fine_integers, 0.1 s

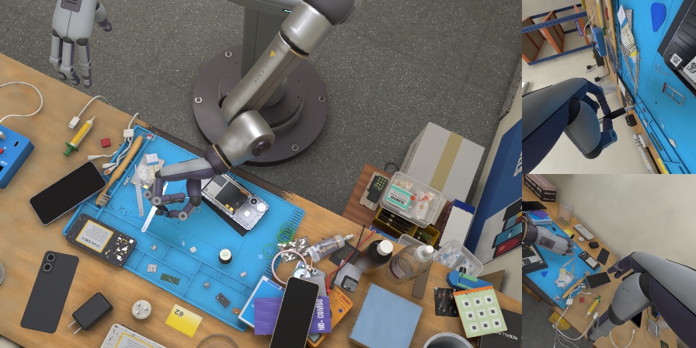R 562 -234 276, 0 0 -100, 100 0 0, 106, tips 16 -12 136, 28 115 137, 6 116 138, -18 116 134. L 786 -33 91, 92 -3 -38, 3 100 -2, 0, tips 18 -40 114, 24 -60 113, 6 -32 78, -11 -28 71. Camera 1059 178 1154, -37 -4 -93, -28 96 7
56196,-23355,27568,22215,22212,6,10560,1639,-1214,13572,2838,11469,13733,550,11575,13786,-1762,11578,13387,78599,-3275,9101,161,19610,-339,0,1757,-3966,11356,2388,-5975,11324,550,-3179,7846,-1103,-2816,7085

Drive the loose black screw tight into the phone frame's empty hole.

56192,-23347,27571,22223,22213,5,10560,1639,-1214,13573,2838,11469,13733,550,11575,13786,-1762,11577,13388,79249,-3109,8548,378,19019,-562,57,1854,-4845,10618,2287,-5257,10977,550,-3147,7897,-1097,-2841,7056
